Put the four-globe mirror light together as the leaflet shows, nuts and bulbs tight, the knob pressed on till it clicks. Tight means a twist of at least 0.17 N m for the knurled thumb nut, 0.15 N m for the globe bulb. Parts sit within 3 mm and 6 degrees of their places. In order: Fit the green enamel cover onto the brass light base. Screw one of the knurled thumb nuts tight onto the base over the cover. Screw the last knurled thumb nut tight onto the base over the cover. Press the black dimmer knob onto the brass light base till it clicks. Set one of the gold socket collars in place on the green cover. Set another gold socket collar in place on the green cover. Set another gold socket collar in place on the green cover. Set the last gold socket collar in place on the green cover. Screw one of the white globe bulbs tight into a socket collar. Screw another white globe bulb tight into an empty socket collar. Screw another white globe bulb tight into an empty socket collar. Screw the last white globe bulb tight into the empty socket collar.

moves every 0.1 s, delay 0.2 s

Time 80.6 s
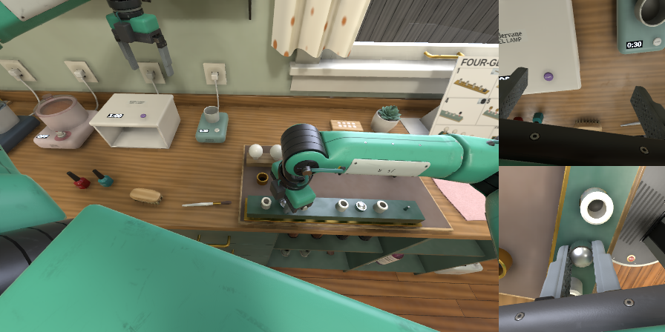C552 R523616307500600500528500404022e616565300 L430564388501600500595499468110e370530319

hold
R501500499501500500511
hold
hold
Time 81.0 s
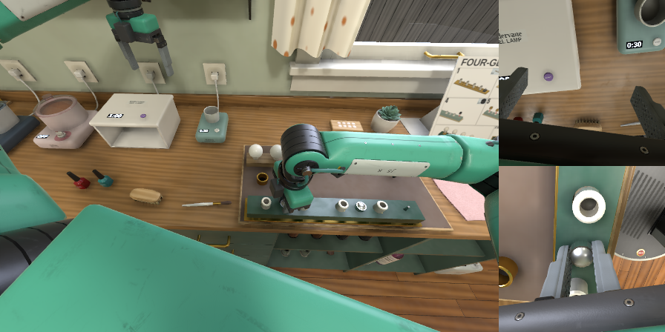C552 R523616307500600500526500403028e616565300 L430564388501600500595499468110e370530319

hold
R501500499500495500500
R501500499500475500500
R501500499500453499500
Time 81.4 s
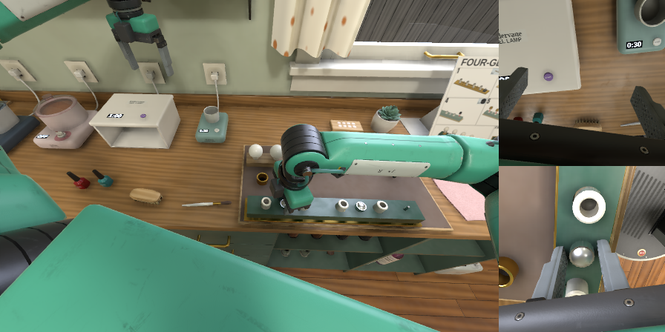C552 R523616307500600500528500404033e616565300 L430564388501600500595499468110e370530319

R502500499500441499500
R501500499500438500500
R501500498500437500500e500492500
R500500497500437500500
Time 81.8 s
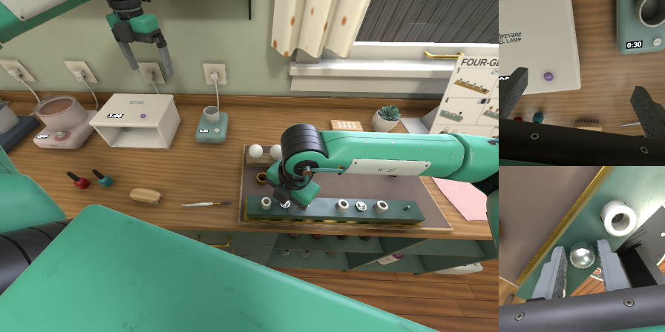C552 R523616307500600500586500449033e616563300 L430564388501600500595499468110e370530319

R500500498500438499500
R501500498500438499500
R501500498500438500500
R501500498499438500500
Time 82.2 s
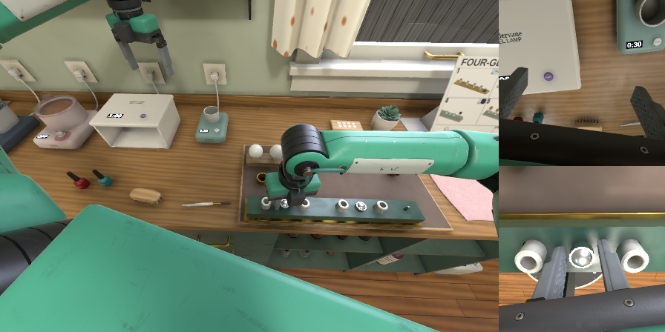C552 R523616307500600501589500546033e616561300 L430564388501600500595499468110e370530319

R501500498500438499500
R501500499500438499500
R501500499500438499500e501495500
R501500499500438500500
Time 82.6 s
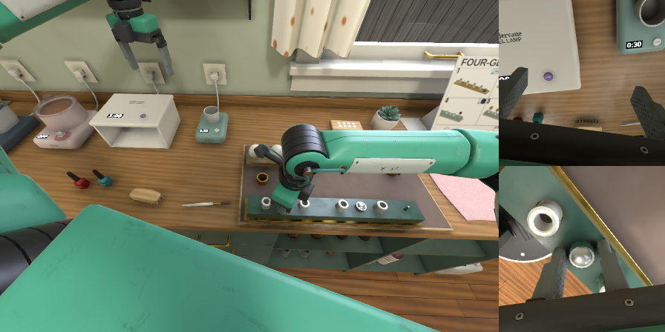C552 R523616307500600500531500595033e616560300 L430564388501600500595499468110e370530319

R501500499500438500500
R501500499500438499500
R501499500500438499500
R501499500500438499500
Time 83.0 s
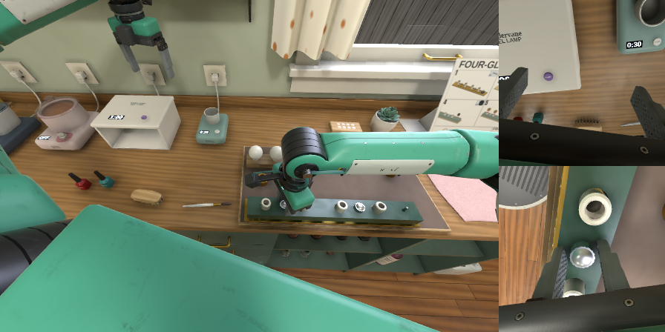C552 R523618307500600500446500584033e616559300 L430566388501600500595499468110e370531319

R500500499500438500500
R500499499500440500500
R500499498500453500500
R500499499500469499467
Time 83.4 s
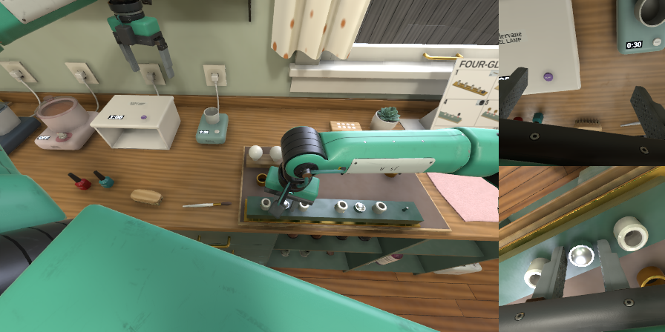C552 R523617307500600500400500503033e616558300 L430566388501600500595499468110e370531319

R501499499500484499500
hold
hold
R501499499500504500500
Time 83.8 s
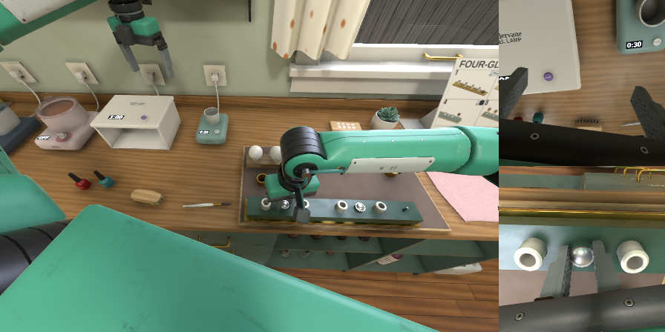C552 R523617307500600500402500482022e616558300 L430566388501600500595499468110e370531319

R501499499500524501500
R501500499501545501500e500500500
R501500499501556501500
R501500499500558501500
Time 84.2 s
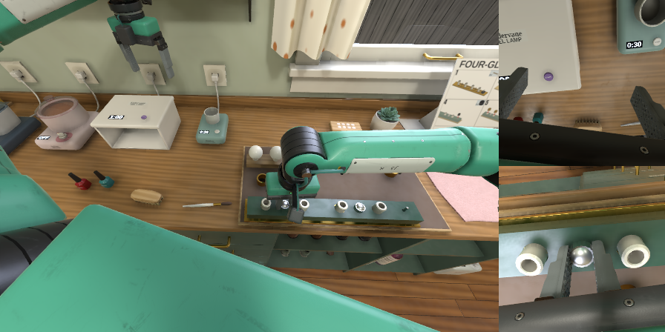C552 R523617307500600500401500514022e616557300 L430565388501600500595499468110e370531319

R501500499500559501500
R501500499501559501500
R500500499501558501500
R500500499501558501500
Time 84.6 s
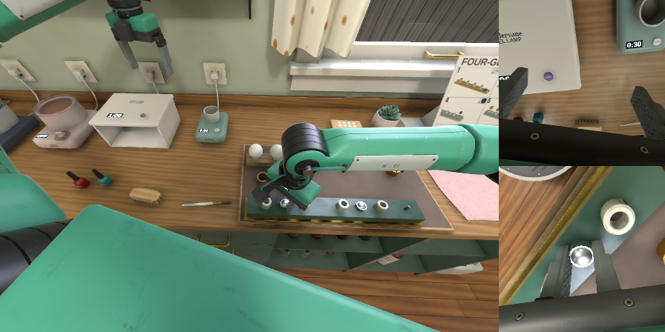C552 R523616307500600500454500589022e616557300 L430564388501600500595499468110e370530319

R500500499501558501500
R500500499501559501500
R500500499501559501500e502502499
R500500499501558500500
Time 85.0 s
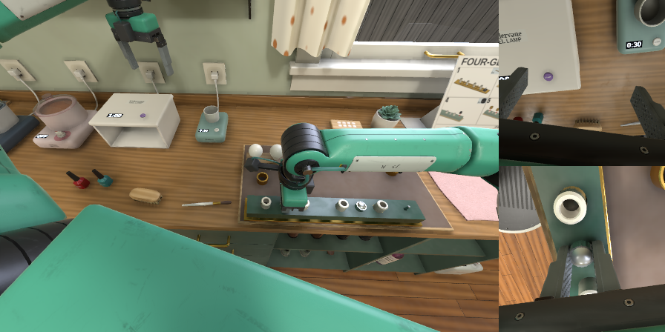C552 R523616307500600500525500597022e616559300 L430564388501600500595499468110e370530319

R500500499501558500500
R500500499501559500500
R500500500501559500500
R500500500501559500500
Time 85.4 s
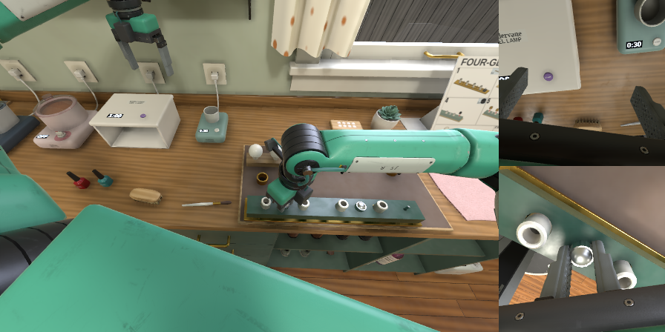C552 R523616307500600499589500546022e616561300 L430564388501600500595499468110e370530319

R501500500502558500500
R501500500501558500500
R501500500501559500500
R501500500501559500500e500503500
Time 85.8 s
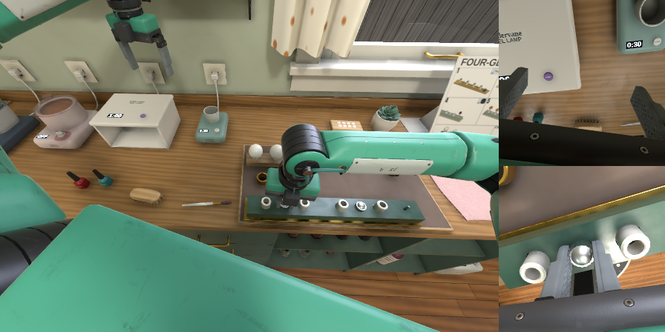C552 R523616307500600500589500455022e616563300 L430564388501600500595499468110e370530319

R501500500501558500500
R501500500501554500500
R501500500501536500500
hold
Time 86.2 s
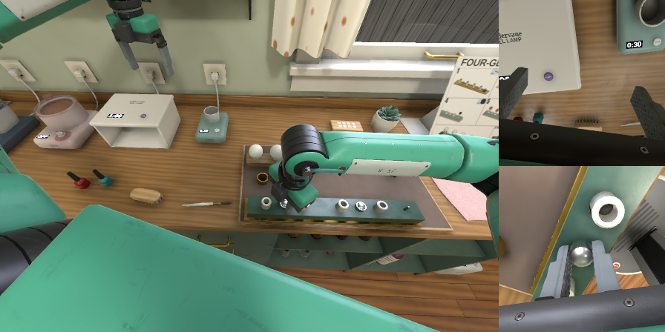C552 R523616307500600500531500405022e616565300 L430564388501600500595499468110e370530319

hold
hold
R501500499501500500511
hold
hold
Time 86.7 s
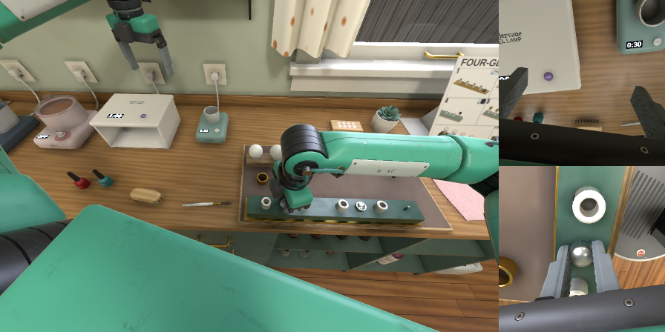C552 R523616307500600500526500403022e616565300 L430564388501600500595499468110e370530319

hold
R501500499500487500500
R501500499500465500500
R502500499500449499500
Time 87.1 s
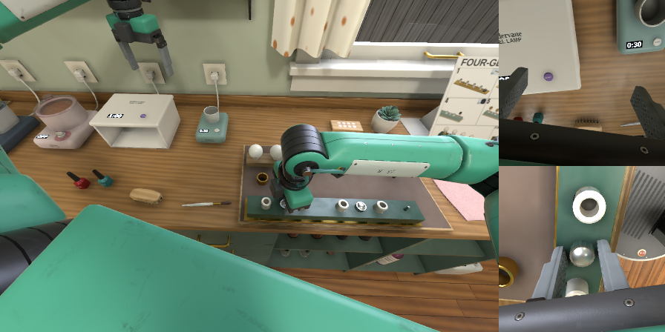C552 R523616307500600500527500404033e616565300 L430564388501600500595499468110e370530319

R502500499500443499500e499493501
R501500499500443500500
R500500498500443500500
R500500497500443500500
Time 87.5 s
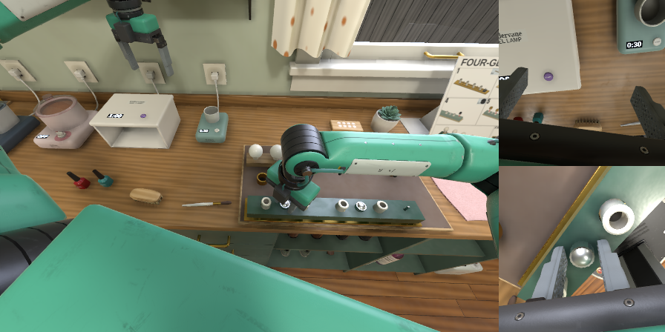C552 R523616307500600500583500445033e616562300 L430564388501600500595499468110e370530319

R500500497500442499500
R501500498500442499500e501495500
R501500498500443500500
R501500498500443500500
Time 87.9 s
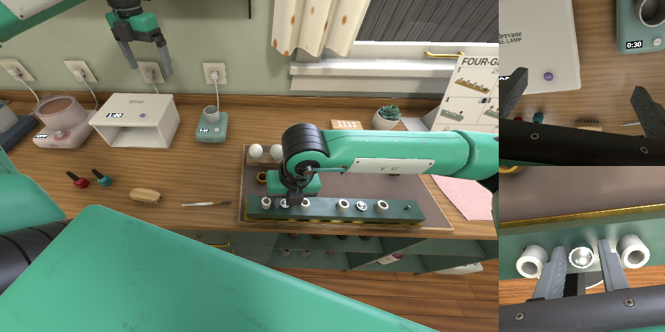C552 R523616307500600501597500524033e616561300 L430564388501600500595499468110e370530319

R501500499500443499500
R501500499500442499500
R501500499500442499500
R502500499500450499500
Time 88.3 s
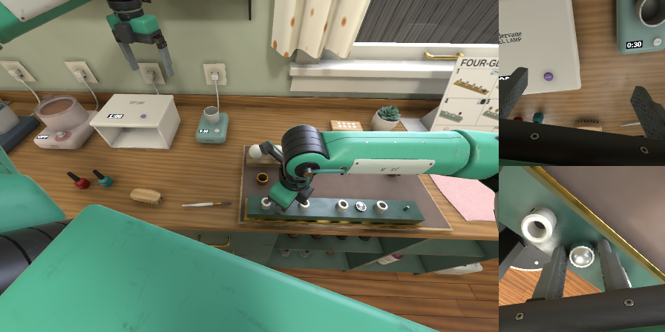C552 R523616307500600501549500587033e616560300 L430565388501600500595499468110e370531319

R502500499500463500500
R502500499500477500500e499495500
hold
hold
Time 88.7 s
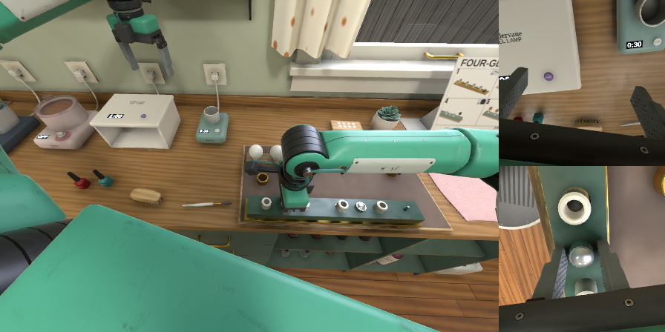C552 R523616307499600500487500599033e617559300 L430565388501600500595499468110e370531319

R501500499500500500500
R501500499500500500467
hold
hold
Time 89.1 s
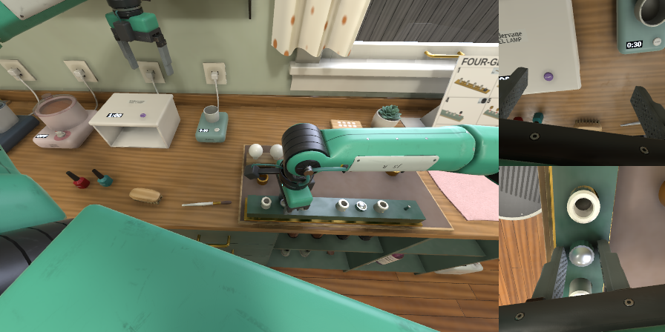C552 R523616307500600500482500598024e617557300 L430564388501600500595499468110e370530319

hold
R500500499501512500500
R500500499501533500500
R500500499501550500500
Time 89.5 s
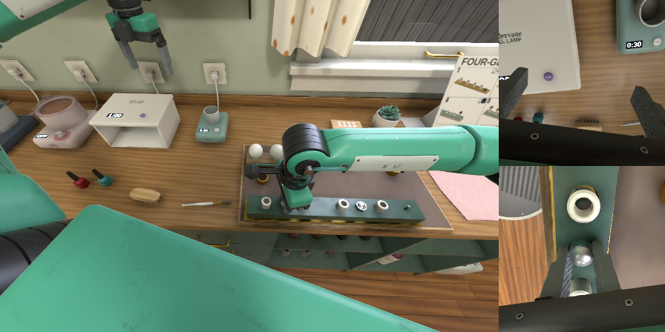C552 R523616307500600500484500599022e617557300 L430564388501600500595499468110e370530319

R500500499501556500500
R500500499501556500500
R500500500501556500500
R500500500501556500500
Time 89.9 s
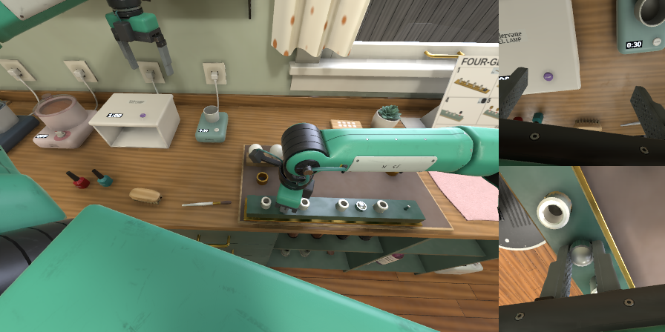C552 R523616307500600500550500587022e616559300 L430564388501600500595499468110e370530319

R500500500501557500500
R500500500501557500500
R500500500502557500500
R501500499501545500500
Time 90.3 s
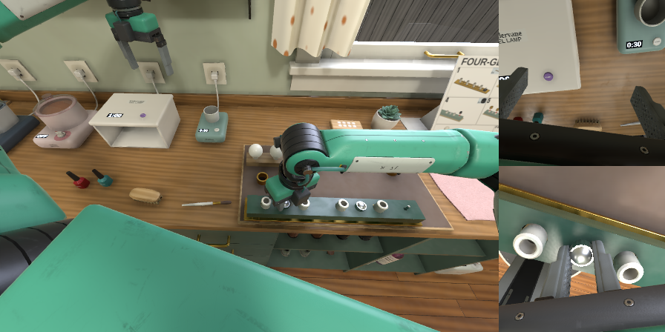C552 R523616307500600499597500525023e616561300 L430564388501600500595499468110e370530319

R501500499501524500500
R501500499500508500500
hold
hold
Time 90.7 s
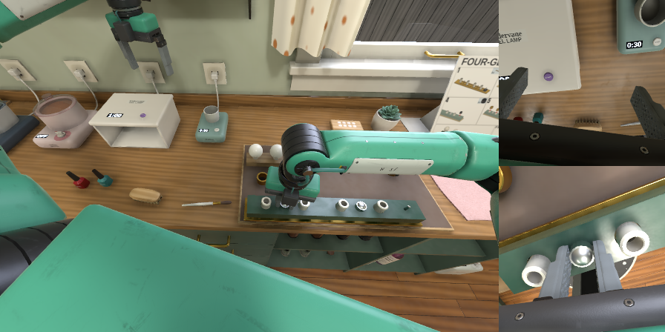C552 R523616307500600500597500475024e616562300 L430564388501600500595499468110e370530319

R501500499500514500500
R501500499501528500500
R501500499501534500500
R501500499500532500500e500500500
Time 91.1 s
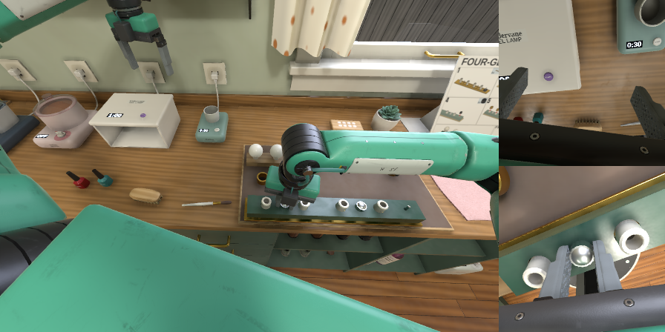C552 R523616307500600500593500463024e616563300 L430564388501600500595499468110e370530319

R500500499500520500500
R500500499500509500500
hold
hold
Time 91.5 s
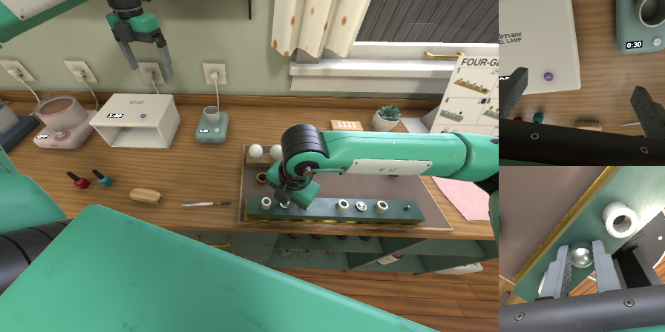C552 R523616307500600500574500433023e616563300 L430564388501600500595499468110e370530319

R500500499500517500500
R500500499501531500500
R500500499501526500500
hold
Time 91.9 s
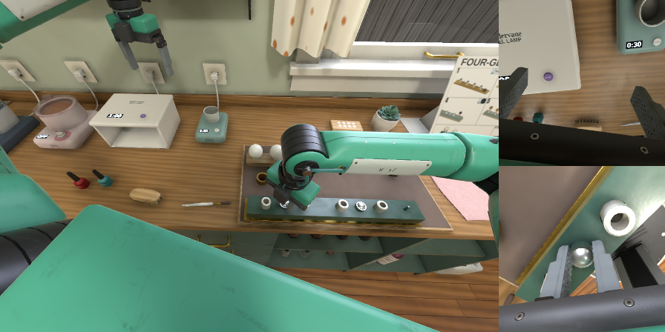C552 R523616307500600500558500419024e616563300 L430564388501600500595499468110e370530319

hold
hold
R501500499500501501510
hold
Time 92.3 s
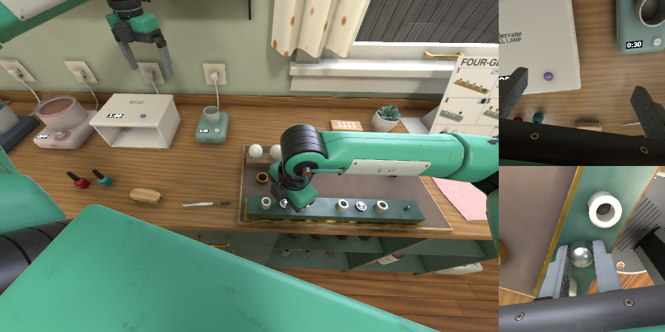C552 R523616307500600500551500414024e616564300 L430564388501600500595499468110e370530319

hold
hold
R501494499500499500500
R501483500
R505472503500497500500
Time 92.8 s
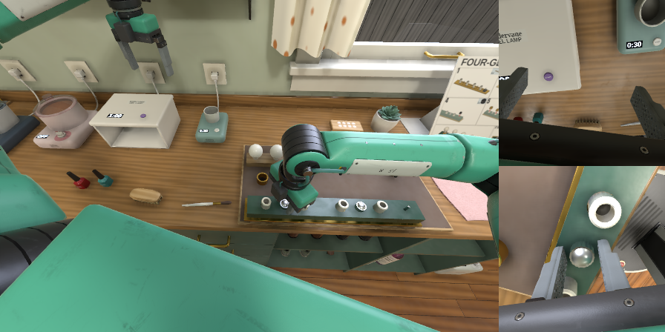C552 R523616307500600500550500413034e616563300 L430564388501600500595499468110e370530319

R510467509501496500500
R518471517500495500508
R527480526500495500500
R534489533500494500500
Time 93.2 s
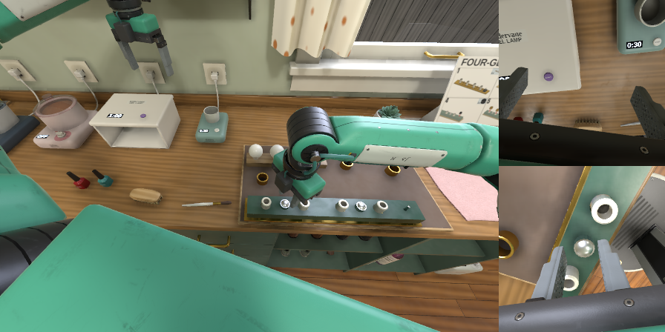C552 R526605310500600501554501416037e619557298 L430564388501600500595499468110e370530319

R538496537500494500500
R539498539500494500500
R540499540501494500500
R539499540501493499500
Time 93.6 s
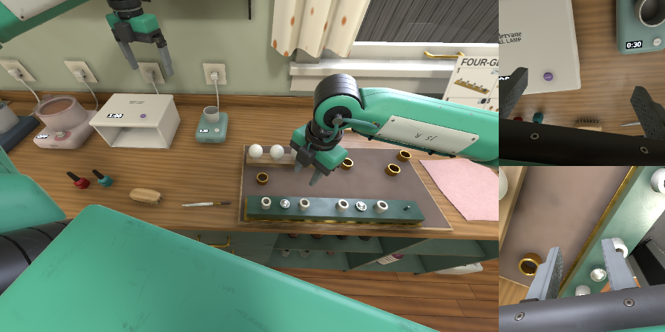C552 R540601324500600500561500421042e628556291 L430564388501600500595499468110e370530319

R539499540501493499500
R540498540501494500500
R540498540501494500500
R538502538500494500500
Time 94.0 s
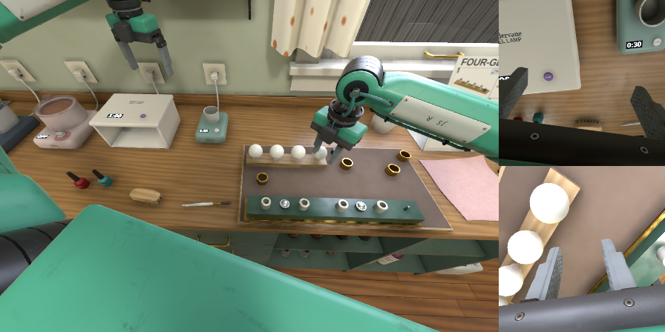C552 R558601344500600500569500428042e632556287 L430564388501600500595499468110e370530319

R534507535500494500500
R528515528501495500500e498504502
R521525520501496499500
R513531512501497499500
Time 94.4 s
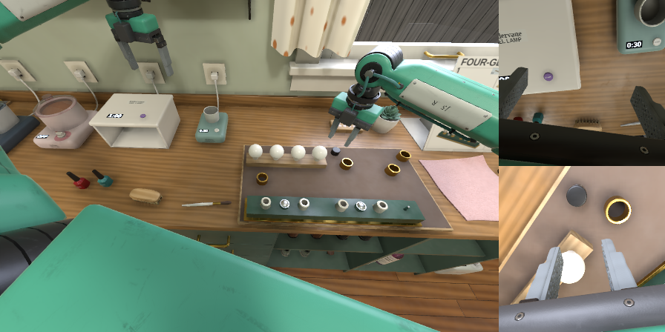C552 R571603358499600499574500433042e632557287 L430564388501600500595499468110e370530319

R505530505
R501521501
R500510499
hold
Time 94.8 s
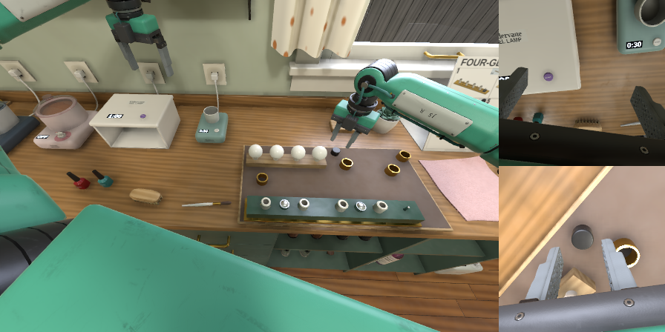C552 R575615362500600500577500436042e632562287 L430564388501600500595499468110e370531319

hold
R500504498
R500509497
R500514497500499501500
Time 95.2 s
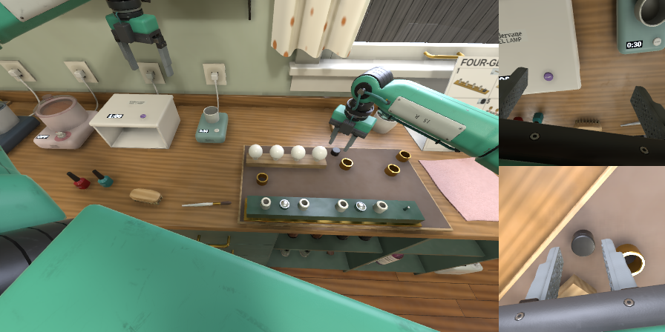C552 R575617362500600500577500436042e632563287 L430564388501600500595499468110e370531319

R500515498
R500512499500500500500
R501506499
hold
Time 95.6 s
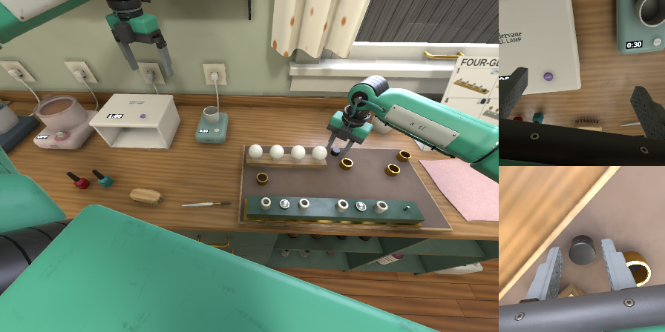C552 R575624362500600500577500436042e632566287 L430564388501600500595499468110e370531319

hold
R500499499500500500460
R500499499500500500460
R500499499500500500460
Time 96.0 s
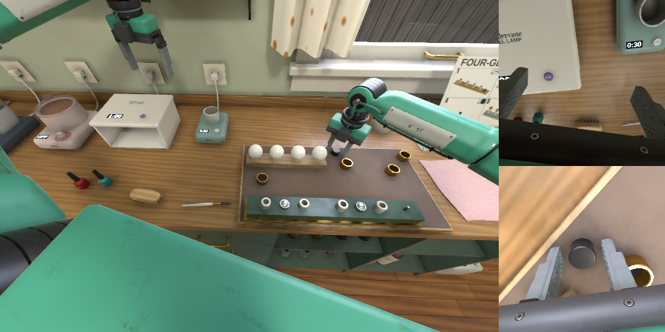C552 R575624362500600500577500436030e632566287 L430564388501600500595499468110e370531319

hold
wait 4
R501487498501499500500
R502473496501498500500
R504459491500496500500
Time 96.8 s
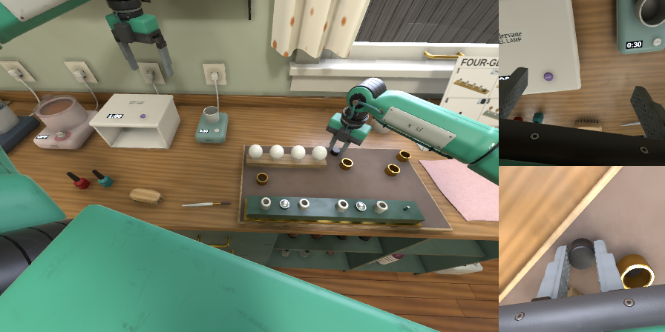C552 R575624362500600500577500436026e632566287 L430564388501600500595499468110e370531319

R507453484500494500500
R512457474500493500500
R517467464499493500500
R521479455499493500500
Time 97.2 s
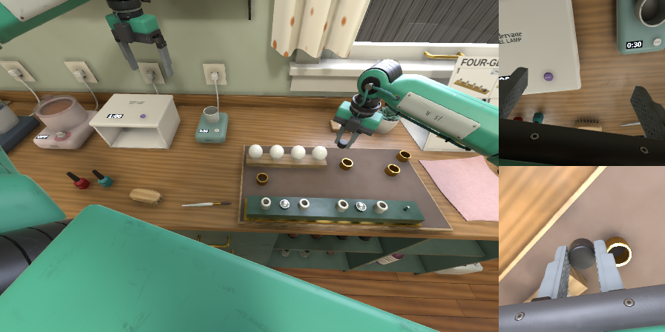C552 R577607358500600501581500441026e637558282 L430564388501600500595499468110e370531319

R524488450500493501500
R525495447499493501500
R525499446499493500500
R525501446499493500500e524500451
